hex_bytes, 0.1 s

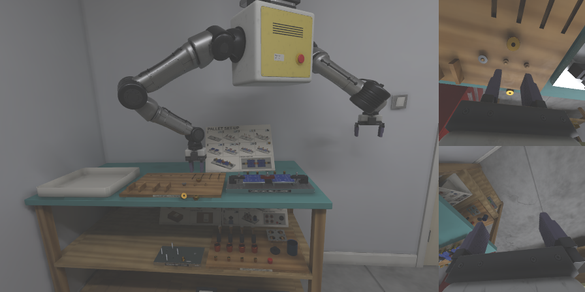R 781 190 1085, -1 100 0, 93 1 -37, 94. L -123 308 970, 0 100 0, 99 0 -10, 38. Base. Camera 1228, -1 20 98, 100 4 0

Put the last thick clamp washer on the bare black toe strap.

8008008008008008000007FB73886280080080098F800800800
